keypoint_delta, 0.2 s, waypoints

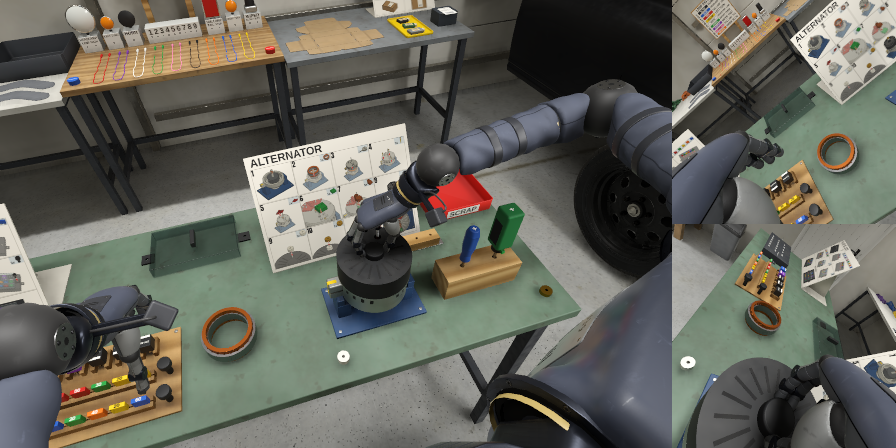R 53 608 522, 0 100 1, -100 0 -2, 32, tips 14 25 125, 24 72 125, 6 71 125, -10 40 60, -20 39 54. L -283 480 253, 0 100 0, 25 0 -97, 96, tips 15 12 123, 21 -106 124, 4 -106 125, -13 -107 122, -28 -104 102. Base. Camera 804, -3 71 70, 100 4 0

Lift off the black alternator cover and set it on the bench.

R500492500485499500514499500t504535487i497480494m500485495r500500499l500499499 L499500501 B500500500
